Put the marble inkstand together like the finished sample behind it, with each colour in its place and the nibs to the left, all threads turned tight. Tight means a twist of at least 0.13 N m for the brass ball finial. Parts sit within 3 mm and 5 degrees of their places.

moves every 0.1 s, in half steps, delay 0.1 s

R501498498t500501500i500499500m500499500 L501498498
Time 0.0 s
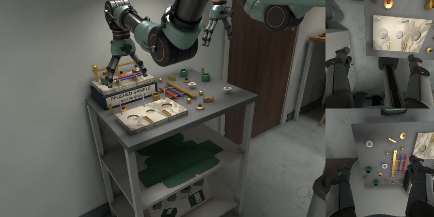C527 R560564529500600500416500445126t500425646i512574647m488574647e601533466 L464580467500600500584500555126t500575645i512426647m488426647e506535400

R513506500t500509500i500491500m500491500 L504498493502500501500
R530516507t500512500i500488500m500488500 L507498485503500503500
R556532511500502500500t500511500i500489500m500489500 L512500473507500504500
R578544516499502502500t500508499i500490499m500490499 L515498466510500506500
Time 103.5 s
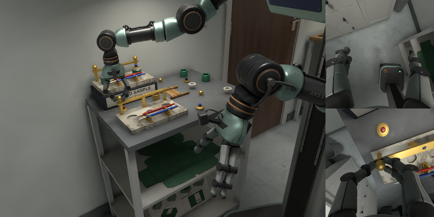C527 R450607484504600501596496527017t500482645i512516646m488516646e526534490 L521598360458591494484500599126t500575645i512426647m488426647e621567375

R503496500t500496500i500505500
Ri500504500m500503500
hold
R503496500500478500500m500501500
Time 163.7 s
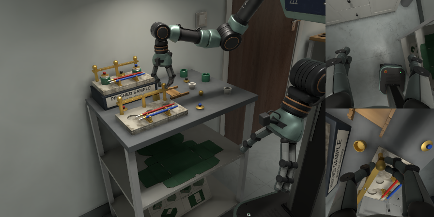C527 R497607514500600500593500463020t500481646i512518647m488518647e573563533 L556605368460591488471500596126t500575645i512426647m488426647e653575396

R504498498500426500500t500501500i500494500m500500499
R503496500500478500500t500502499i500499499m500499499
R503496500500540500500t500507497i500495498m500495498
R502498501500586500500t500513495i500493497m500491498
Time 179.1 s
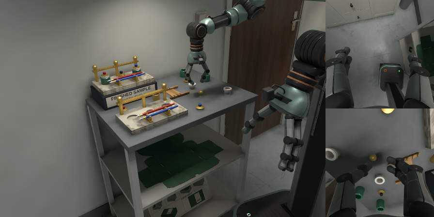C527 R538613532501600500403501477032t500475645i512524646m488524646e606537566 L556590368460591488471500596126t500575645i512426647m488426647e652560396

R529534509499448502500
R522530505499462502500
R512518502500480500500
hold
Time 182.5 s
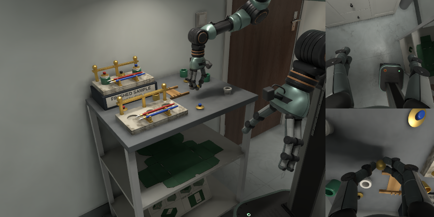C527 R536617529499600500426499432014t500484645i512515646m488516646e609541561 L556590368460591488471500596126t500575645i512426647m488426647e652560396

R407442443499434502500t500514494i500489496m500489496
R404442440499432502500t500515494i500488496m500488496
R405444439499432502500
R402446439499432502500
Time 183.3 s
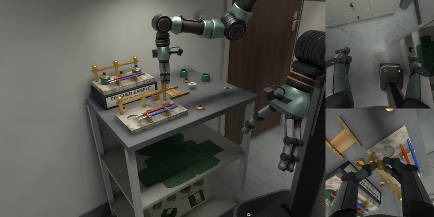C527 R496599507500600497510496401013t500485645i512515646m488516646e575551529 L556590368460591488471500596126t500575645i512426647m488426647e653560396

R400510466497442500500
R415512473499450502500
R442516482500464503500
R465516489500476503500
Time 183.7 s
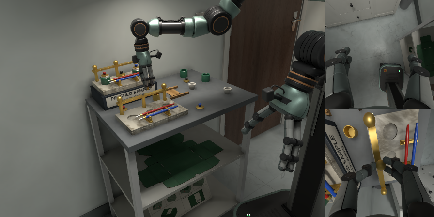C527 R477601500503600496546495412013t500485645i512515646m488516646e556542515 L555590368460591488471500596126t500575645i512426647m488426647e653560396

R487512494
R496504499499496502500
hold
hold
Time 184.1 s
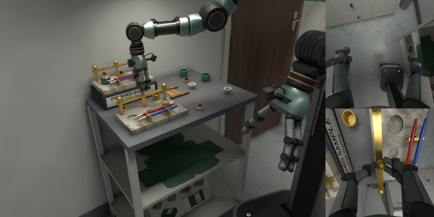C527 R473604499503600496553495415013t500485645i512515646m488516646e551537511 L556590368460591488471500596126t500575645i512426647m488426647e653560396

R503496500
hold
R504498501502500501500
R505502504
R503506505
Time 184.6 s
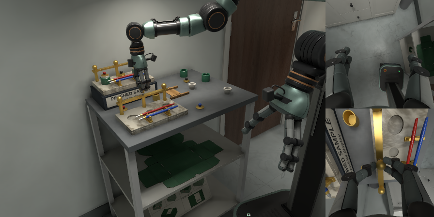C527 R473604499502600496553495415013t500485645i512515646m488516646e551537511 L556590368460591488471500596126t500575645i512426647m488426647e653560396

R502506504
R502504501
R504502501t500514494i500489496m500487495
hold
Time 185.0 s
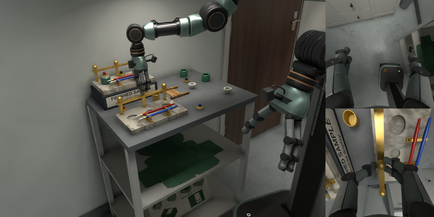C527 R473605500502600496553496415013t500485645i512515646m488516646e551537511 L556590368460591488471500596126t500575645i512426647m488426647e653560396

R502498501
R500498500t500512496i500491497m500489496
Rt500509497i500493498m500491497
R503498497m500491496
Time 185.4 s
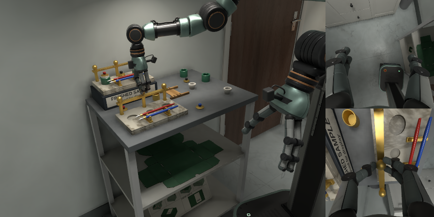C527 R473606500502600496553496415013t500485645i512515646m488516646e551537511 L556590368460591488471500596126t500575645i512426647m488426647e653560396

R505498497
Rt500510496
R503502500i500492497
Ri500493498
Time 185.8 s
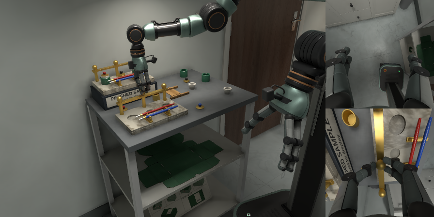C527 R473606499502600496553496415014t500484645i512515646m488516646e551537511 L556590368460591488471500596126t500575645i512426647m488426647e653560396

R504502501i500492497m500490497
Rt500512495i500491497m500489496
Rt500514494i500490496m500488495
Ri500489496m500487495
R504502501500526500500
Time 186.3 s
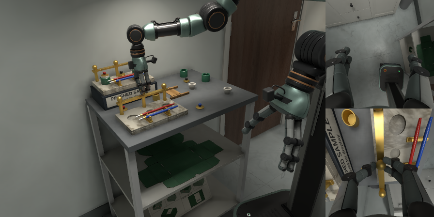C527 R473606499502600496553496415013t500485645i512514646m488516646e551537511 L556590368460591488471500596126t500575645i512426647m488426647e653560396

R504502501500568500500
R504502501500602500500
R506502500500616500500
R506502500500620500500
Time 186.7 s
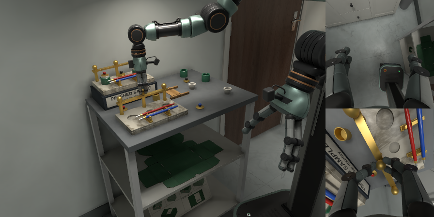C527 R474606499500600496506496400013t500485645i512514646m488516646e552538512 L556590368460591488471500596126t500575645i512426647m488426647e653560396

R506502500500616500500
R504502498500618500500
R503502500500616500500
R503502500500620500500
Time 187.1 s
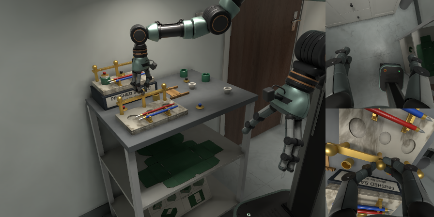C527 R474606499498600497440496420013t500485645i512514646m488516646e554540512 L556590368460591488471500596126t500575645i512426647m488426647e653560396

R503502500500620500500
R503502500500620500500
R503502500500620500500
R503502500500620500500
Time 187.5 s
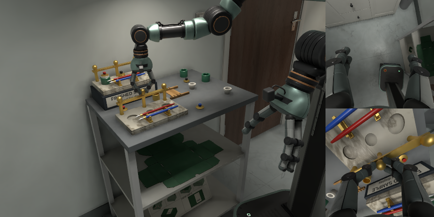C527 R474606498496600500400496500013t500485645i512514646m488516646e555541511 L556590368460591488471500596126t500575645i512426647m488426647e653560396

R502502501501618498500
R502502501501620498500
R502502501500620500500
R502502501502620501500
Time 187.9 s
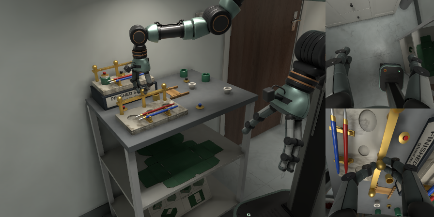C527 R474606498497600502424497565013t500485645i512514646m488516646e554540509 L556590368460591488471500596126t500575645i512426647m488426647e653560396

R500502503501618498500
R500502503501620498500
R502502504500618500500
R502502504500616500500
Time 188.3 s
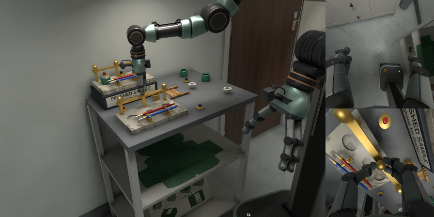C527 R473606498501600504507496600013t500485645i512514646m488516646e551538508 L556590368460591488471500596126t500575645i512426647m488426647e653560396

R502502504500618500500
R503502505501620498500
R505502504501618498500
R505502504500596500500t500507497i500495498m500494498
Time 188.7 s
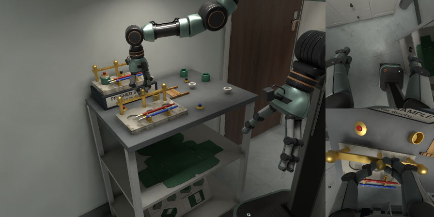C527 R473606498503600502578496563013t500485645i512514646m488516646e550536508 L556590368460591488471500596126t500575645i512426647m488426647e653560396

R505502504500554500500t500501500i500500501m500500501
R504502501500520500500t500499500i500502500m500502500
R504502501t500498500i500503500m500503500
R504502501500502500500t500497500i500504500m500504500
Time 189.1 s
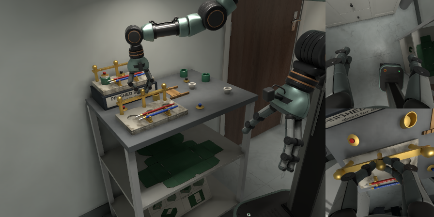C527 R473606499503600501594497534016t500483645i512515647m488517647e549536509 L556590368460591488471500596126t500575645i512426647m488426647e653560396

Rt500494500i500507500m500506500
R503498500t500494500m500504500
Rt500496500i500504500m500502500
R503498500500494500500
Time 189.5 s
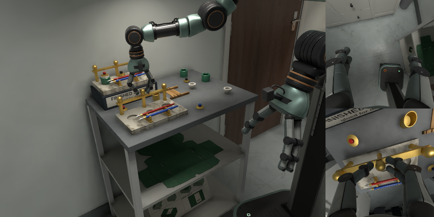C527 R473607499504600501594496533028t500477646i512522647m488522646e549536509 L556590368460591488471500596126t500575645i512426647m488426647e653560396

R503498500500458500500
R503496497500414500500
R505496497500388500500
R504498498499382502500
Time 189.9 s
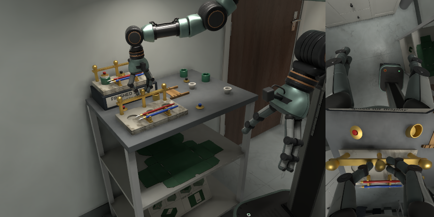C527 R473607498503600502575496566029t500476646i512522647m488522646e550536508 L556590368460591488471500596126t500575645i512426647m488426647e653560396

R506498500499382502500
R506496500499380502500
R506498500500380500500
R504498501500380500500
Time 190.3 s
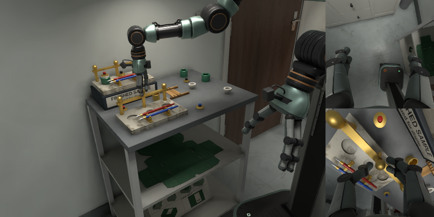C527 R474607498500600503501497600029t500476646i512522647m488522646e552538509 L556590368460591488471500596126t500575645i512426647m488426647e653560396

R504498501498382499500
R506498502498382499500
R503496503498380499500
R503496503500380500500
